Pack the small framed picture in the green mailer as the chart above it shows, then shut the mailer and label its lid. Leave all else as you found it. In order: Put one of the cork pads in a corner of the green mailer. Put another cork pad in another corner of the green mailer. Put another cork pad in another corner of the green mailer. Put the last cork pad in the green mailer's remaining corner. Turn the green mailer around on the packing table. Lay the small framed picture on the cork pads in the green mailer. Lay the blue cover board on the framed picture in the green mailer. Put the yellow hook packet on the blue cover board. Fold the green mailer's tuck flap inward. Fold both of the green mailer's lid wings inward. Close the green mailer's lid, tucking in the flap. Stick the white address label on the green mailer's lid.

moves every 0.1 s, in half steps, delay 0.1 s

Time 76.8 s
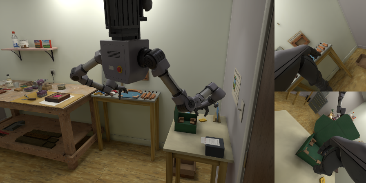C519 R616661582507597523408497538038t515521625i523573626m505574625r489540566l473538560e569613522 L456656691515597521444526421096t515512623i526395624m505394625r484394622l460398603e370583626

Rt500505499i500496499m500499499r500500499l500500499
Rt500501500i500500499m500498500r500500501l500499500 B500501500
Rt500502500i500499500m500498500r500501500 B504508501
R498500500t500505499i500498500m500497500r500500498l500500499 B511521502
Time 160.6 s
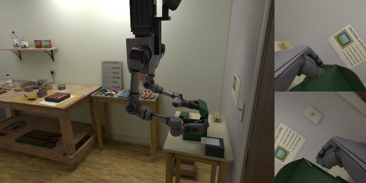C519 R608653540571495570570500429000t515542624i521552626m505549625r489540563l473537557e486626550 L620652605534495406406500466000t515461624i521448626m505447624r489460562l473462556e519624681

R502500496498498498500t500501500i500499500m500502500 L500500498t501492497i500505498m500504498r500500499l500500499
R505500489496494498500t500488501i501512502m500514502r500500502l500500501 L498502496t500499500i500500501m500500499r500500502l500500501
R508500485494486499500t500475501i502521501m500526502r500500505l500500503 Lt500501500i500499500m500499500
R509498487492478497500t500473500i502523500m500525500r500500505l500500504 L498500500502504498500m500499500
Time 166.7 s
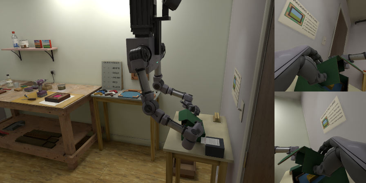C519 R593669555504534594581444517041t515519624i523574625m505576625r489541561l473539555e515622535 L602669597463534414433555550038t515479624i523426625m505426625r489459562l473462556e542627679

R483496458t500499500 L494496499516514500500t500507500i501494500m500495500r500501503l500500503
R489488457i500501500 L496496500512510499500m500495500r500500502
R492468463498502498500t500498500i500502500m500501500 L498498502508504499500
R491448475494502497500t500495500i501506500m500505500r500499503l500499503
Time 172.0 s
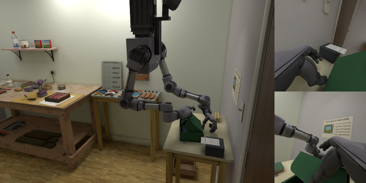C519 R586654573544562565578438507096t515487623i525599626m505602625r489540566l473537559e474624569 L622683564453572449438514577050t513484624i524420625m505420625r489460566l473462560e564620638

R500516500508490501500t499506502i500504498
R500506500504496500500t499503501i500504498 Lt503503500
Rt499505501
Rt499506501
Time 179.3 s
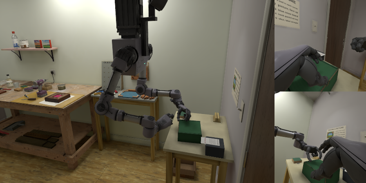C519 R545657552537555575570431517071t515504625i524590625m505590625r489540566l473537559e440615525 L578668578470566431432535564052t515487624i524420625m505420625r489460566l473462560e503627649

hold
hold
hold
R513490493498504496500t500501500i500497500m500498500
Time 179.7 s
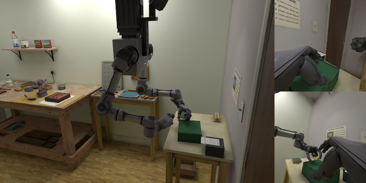C519 R546657552537555575570430517071t515504625i524590625m505590625r489540566l473537559e441615526 L579668578469566431432535564052t515487624i524420625m505420625r489460566l473462560e503627649

R530482483493510491500t500505500i499494500m500494500
R553500470488516483500t500508500i499491500m500491500
R568526460484520478500t500510500i499490500m500489500
R578540457483524476500t500510500i499489500m500489500
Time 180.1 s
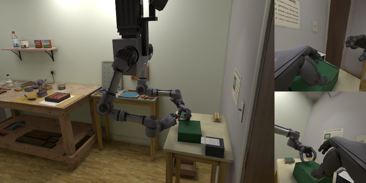C519 R554656547548556568565426515057t515510625i524582625m505582625r489540566l473537559e443616525 L579668578469566431432535564052t515487624i524420625m505420625r489460566l473462560e503627649

R580542455481524476500t500510500i499489500m500489500
R580544455481524476500t500510500i499489500m500489500
R578544457481524476500t500510500i500495500m500495500
R576544460481524476500t500504500i500496500m500496500
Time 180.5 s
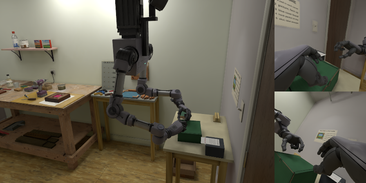C519 R572665537568553551553417515031t515522625i522568625m505568625r489540566l473537559e458622527 L579668578470566431432535564052t515487624i524420625m505420625r489460566l473462560e503627649

R570540462484522480500t500504500
R563536467488516485500t500504499i500497500m500497500
R550532477491510491500t500502500i500499500m500499500
R529520489
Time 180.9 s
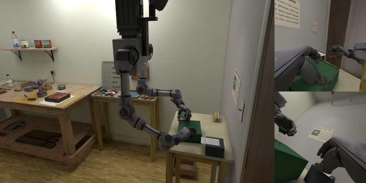C519 R586673529581547536544412517022t515528624i522565625m505565625r489540566l473537559e476624527 L579668578470566431432535564052t515487624i524420625m505420625r489460566l473462560e503627649

R510508495m500501500
hold
hold
R508508497
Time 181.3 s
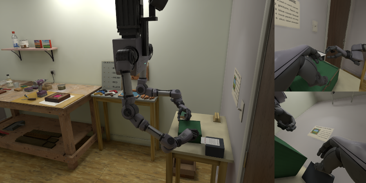C519 R589675528582547534543412518023t515527625i522565625m505566625r489540566l473537559e482624527 L579668578469566431432535564052t515487624i524420625m505420625r489460566l473462560e503627649

R515514494
R525516489500498500500
R529516489
R535510488
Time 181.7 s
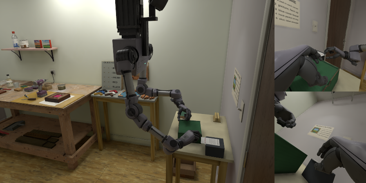C519 R592678527581547535543412518023t515527625i522565625m505566625r489540566l473537559e488623525 L579668578469566431432535564052t515487624i524420625m505420625r489460566l473462560e503627649

R533504490
R525502491
R517502492
R510500495
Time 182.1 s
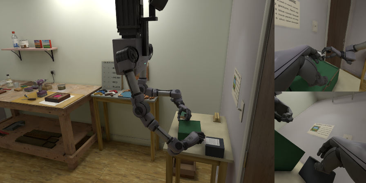C519 R599679525581547535543412518023t515527625i522565625m505566625r489540566l473537559e500619523 L579668578469566431432535564052t515487624i524420625m505420625r489460566l473462560e503627649

hold
hold
Rt500503500i500498500m500498500
Rt500507500i500495500m500495500
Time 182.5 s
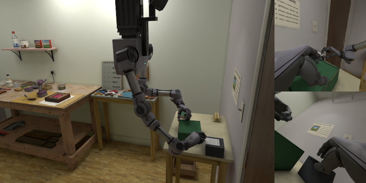C519 R599679524581547535543412518023t515528625i522565625m505566625r489540566l473537559e503619522 L579668578469566431432535564052t515487624i524420625m505420625r489460566l473462560e503627649

Ri500495500m500495500
Rt500506500i499494500m500495500
Rt500506500i499494500m500495500
Rt500506500i499494500m500495500
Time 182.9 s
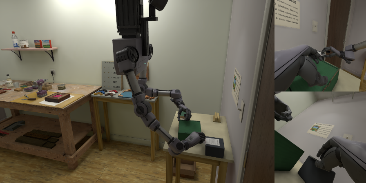C519 R599679524581547535543412518009t515535625i521559626m505560626r489540566l473537559e502619522 L579668578469566431432535564052t515487624i524420625m505420625r489460566l473462560e503627649

Rt500506500i499494500m500494500
Rt500505500i499495500m500494500
Rt500503499i500498499m500499499
Rt500507497i500497498m500499498r500500499l500501499
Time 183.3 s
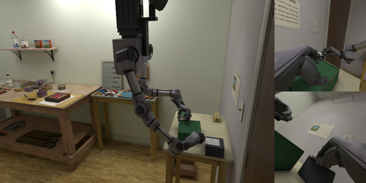C519 R599679524581547535543412518000t515540625i521554626m505553626r489540566l473537559e502619522 L579668578469566431432535564052t515487624i524420625m505420625r489460566l473462560e503627649

Rt501511496i500495498m500498498r500500497l500500497
Rt501509497
Rt501507498i499493498r500500497l500500498
R500502500r500500497l500500498
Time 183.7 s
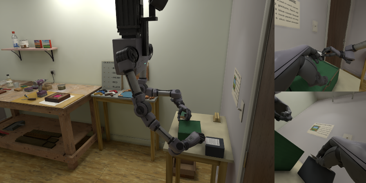C519 R599678524581547535543412518000t515542624i521555626m505553624r489540563l473537557e503619522 L579668578469566431432535564052t515487624i524420625m505420625r489460566l473462560e503627649

Rl500500498
Rr500500497l500500498
hold
R500500500t500509497r500501497l500501498 L504500500
R500494500 L522500500504506502500
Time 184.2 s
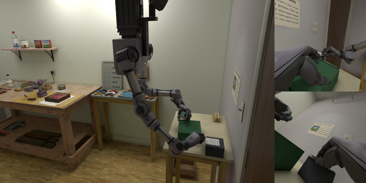C519 R599679524581547535543412518000t515541625i521554626m505553625r489540559l473537554e503618522 L579668578469566431432535564052t515487624i524420625m505420625r489460566l473462560e503627649

R500486500 L546502501509512505500
R502478500t501509497r500501499l500501498 L573500502511516507500
R502470500 L587502503515518508500
R504462498 L591502502515520508500
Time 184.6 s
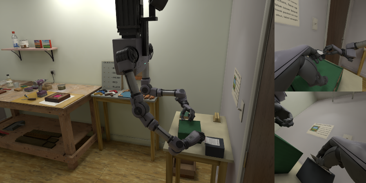C519 R600676524581547535543412518000t515541625i521554626m505553624r488541557l473539552e498620523 L588668579462568437436530571052t515487624i524420625m505420625r489460566l473462560e516627649

R508456497r500501499l500501499 L585504501515518506500
R512448497 L566512501513514505500
R514444497 L548518501510510503500
R510442495 L524514501506506501500
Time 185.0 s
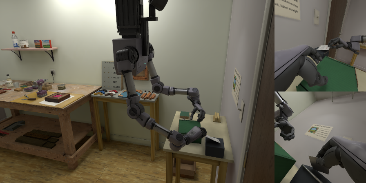C519 R601667524581547535543412519000t515542624i521553626m505554625r488543556l472540551e490622524 L605670579451571450444519581052t515487624i524420625m505420625r489460566l473462560e541623645

R506444499 L508504501502502500500
R496456517504500500500 L498502500
R486474540508502501500
R479488565512502501500t501507497m500497498
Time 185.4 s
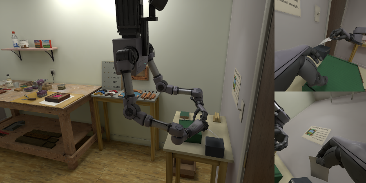C519 R602655524581547535543412518000t515542624i521553626m505554625r488543556l472540550e484623525 L608672580449572453447517583052t515487624i524420625m505420625r489460566l473462560e546620644

R471496584514502502500
R468502594516504502500
R466502598518504502500
R464502598518504500500
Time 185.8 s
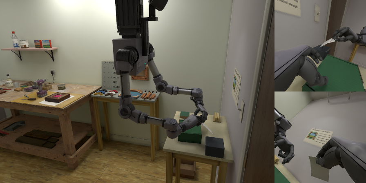C519 R597654541581545538545411508000t515542624i521553626m505553624r488543556l472540550e475627537 L608672580449572453446517583052t515487624i524420625m505420625r489460566l473462560e546620644

R466502596518502500500
R468502592518502500500
R471504584516502500500
R475512565512502499500
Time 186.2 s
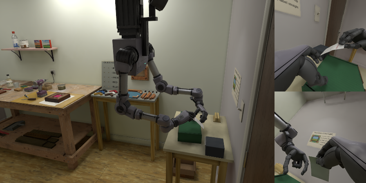C519 R590654561582540541546411495000t515542624i521553626m505553624r488543556l472540550e467627556 L608672580449572453446517583052t515487624i524420625m505420625r489460566l473462560e546620644

R481518550510500499500
R491512527
Ri500495498
R500500500500500500500
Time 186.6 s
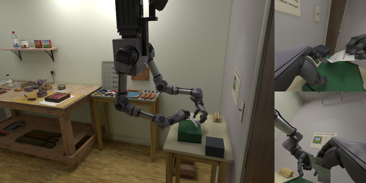C519 R586657572582537543545412488000t516541624i521553626m505553624r488543556l472540550e465626565 L608672580449572453446517583052t515487624i524420625m505420625r489460566l473462560e546620644

hold
L502500502
L507498505
L511494509
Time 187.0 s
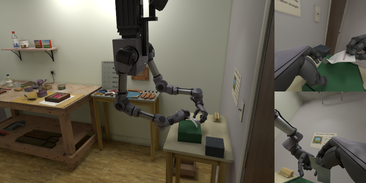C519 R586657572582537543545412488000t516541624i521553625m505553624r488543556l472540550e465626565 L608672580449572453446517583052t515487624i524420625m505420625r489460566l473462560e546620644

L516492514
L518492516
L518492516
L513494513
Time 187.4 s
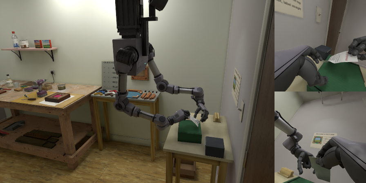C519 R586657572582537543545412488000t516541624i521553625m505553624r488543556l472540550e465626565 L611670582449572453446517583052t515487624i524420625m505420625r489460566l473462560e549620646

L509496507
hold
hold
hold
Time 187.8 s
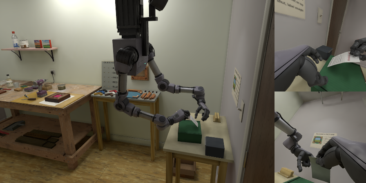C519 R586657572582537543545412488000t516541624i521553625m505553624r488543556l472540550e465626565 L613669584449572453446517583052t515487624i524420625m505420625r489460566l473462560e551619647

R500508502500498500500
R502516504500496500500
R500524504500496500500
R498528502
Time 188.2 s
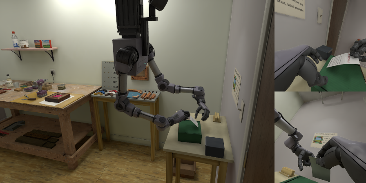C519 R586658573582537544546412489000t516541624i521553625m505553624r488543556l472540550e466626564 L613669584449572453446517583052t515487624i524420625m505420625r489460566l473462560e551619647

R492528501
R488530501 L498500498
R484530504 L493502493
R482530504 L486504485
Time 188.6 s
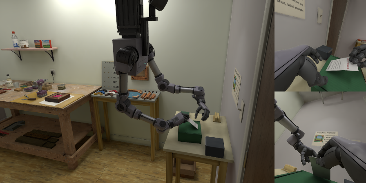C519 R584664573581537545546412489000t516541624i521553625m505553624r488543556l472540550e468627562 L613669584449572453446517583052t515487624i524420625m505420625r489460566l473462560e550619647

R482530504 L477508472
R486530503 L469510459
R490526501 L473506453
R492520501 L481502452
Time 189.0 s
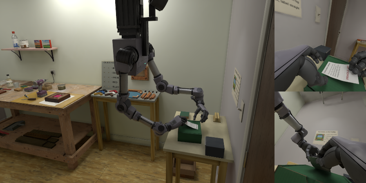C519 R581671574582537545546412489000t516541624i521553625m505553624r488543556l472540550e468627560 L608671578449572453446517583052t515487624i524420625m505420625r489460566l473462560e547620643

R496510500 L490504459
L492508467
L496516478
Rt499508498 L497522492
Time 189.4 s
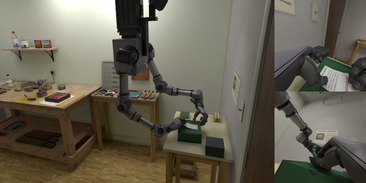C519 R580673574581537545546412489000t516541624i521553625m505553624r488543556l472540550e469627559 L605672569449572453446517583052t515487624i524420625m505420625r489460566l473462560e545619637

L500526500
L500522500
L500514500
L496512500
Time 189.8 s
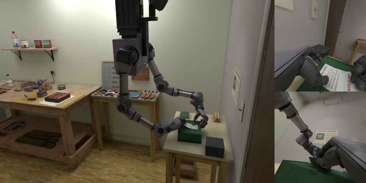C519 R580673574581537545546412489000t515542624i521553626m505553624r488543556l472540550e469627559 L605676568449572453446517583052t518487624i524420625m505420625r489460566l473462560e547618636

Lt495500501
Lt493500501
Rt500505498i500496498m500498499 Lt492501501
R498500500t500502500i500499500m500499500 Lt491501500
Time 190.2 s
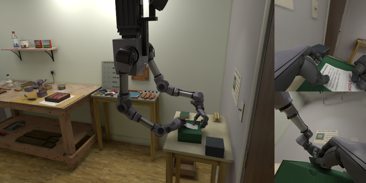C519 R580673574581537545546412489000t515542624i521553626m505553624r488543556l472540550e469627559 L606676568449572453446516583052t520486625i524420625m505420625r489460566l473462560e548618636

Rt500499500i500501500m500501500 Lt490501500
R496498502 Lt490501499
R496496502t500499500i500501500m500501500 L494512501t489501499
R494496501t500499500i500502500m500501500 Lt488501499
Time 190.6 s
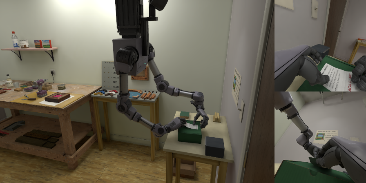C519 R580673574581537545546412489000t515541625i521554626m505554624r488543556l472540550e469627560 L606676568449572453446516583052t519486625i524420625m505420625r489460566l473462560e548618636

R492496501t500497500i500503500m500503500
Rt501492499i501507500m500507500r500499503l500499503 Lt487500499
Rt502492499m500507501r500498506l501498505 Lt486500499
R492500501t503494499r500497507l501498506
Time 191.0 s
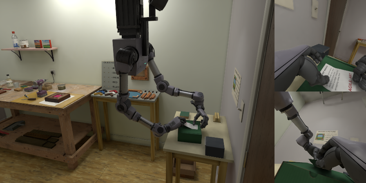C519 R580672575581537545546412489008t513535625i521558626m505558624r488542556l472540551e468627560 L606676568448572453446515583053t519487624i524420625m505420625r489460566l473462560e548618636

Rt503497499m500501501r500499506l500499505 Lt485500499
R490500501r500500504l500500504 Lt485499499
Rt504501499 Lt484499499
Rt504502500
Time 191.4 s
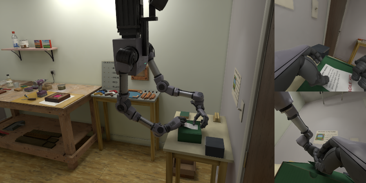C519 R580672575582536545545412489019t513528624i522562626m505562625r489540565l473538558e468627560 L606676568448572453446515583053t518488625i524420625m505420625r489460566l473462560e547618636

R490502501t504503500r500500501 Lt484499498
Rt504504500
R490500501
Rt503503500
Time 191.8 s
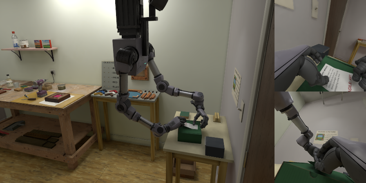C519 R579672575582536545545412489017t515530624i522562626m505562625r489540566l473538559e468627560 L605676568448572453446515583053t517487624i524420625m505420625r489460566l473462560e547618636

Lt485498499
Rt502503500
hold
Rt499500500
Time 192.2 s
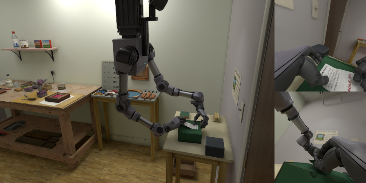C519 R578672575581537545546412489014t517532624i522562626m505562625r489540566l473538559e467627560 L606676568448572453446515583052t517486624i524420625m505420625r489460566l473462560e547618636

Rt498499500
Lt485501499
R494500501
R488500503
